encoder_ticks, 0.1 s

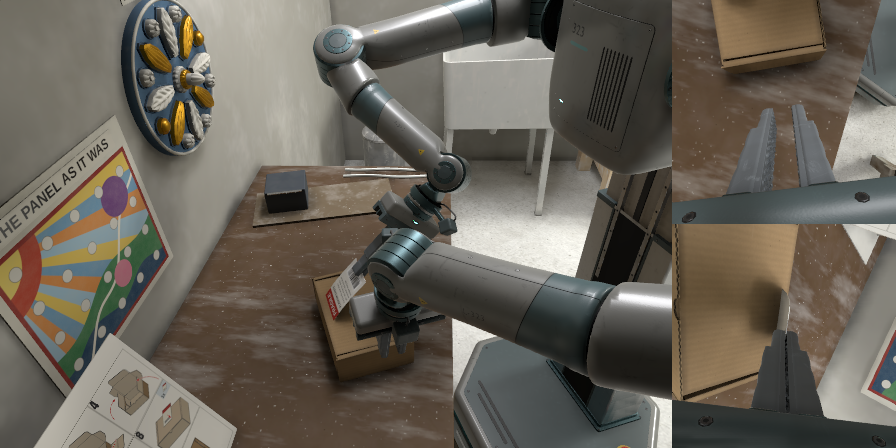R joints 86 11 -123 125 28 -91 38, 558 -19 161, 71 0 -71, 71 0 71, 0. L joints 87 48 -104 108 93 -61 -34, 566 197 183, -1 -29 -96, -100 2 0, 17. Torso joints 829. Base. Camera 709 668 820, -13 -78 -61, -97 24 -10
3030,2175,647,3465,2367,1009,2485,0,3043,2598,861,3278,3104,1356,1663,17,829,0,0,2048

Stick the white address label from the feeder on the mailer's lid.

2996,2165,627,3466,2333,988,2506,0,3040,2459,846,3239,3046,1326,1789,17,832,0,0,2048
